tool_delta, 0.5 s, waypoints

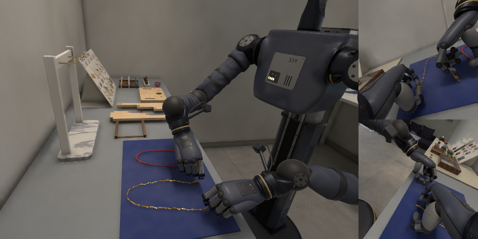R 92 416 516, 27 96 6, 22 0 -98, 19, tips 17 23 106, 17 70 108, 7 43 74, -10 40 66, -21 39 59. L 117 428 393, -45 88 16, 86 37 36, 0, tips 18 -36 106, 20 -54 108, 7 -45 63, -10 -43 56, -22 -42 51. Base. Camera 1249, 3 42 91, 100 -8 0

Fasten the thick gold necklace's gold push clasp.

R484514524500500499492t501505500i500494500m500500500r500500500l500500499 L500500500500500500500t501493497i500508495r500500500l500500500 B500500500
